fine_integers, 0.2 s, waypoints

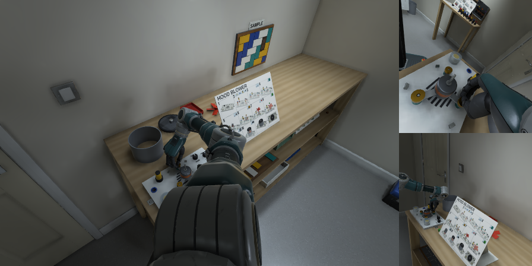R 226 -614 932, -5 7 -100, 57 82 3, 0, tips 16 49 117, 23 58 123, 6 60 124, -10 41 55, -22 42 50. Base. Head -83 43. Camera 61 -87 1629, 9 -73 -68, -99 -12 0
22581,-61411,93239,-9228,-29323,-730,0,1633,4858,11718,2328,5834,12335,588,6032,12359,-958,4127,5518,-2187,4179,5020,0,0,0,-14487,7471

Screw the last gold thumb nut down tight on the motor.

22303,-61460,92915,-10494,-28863,-617,1553,1533,3358,12318,2328,6334,12535,588,6232,12459,-1058,4327,5518,-2187,4178,5120,-2,-8,-4,-14475,7469
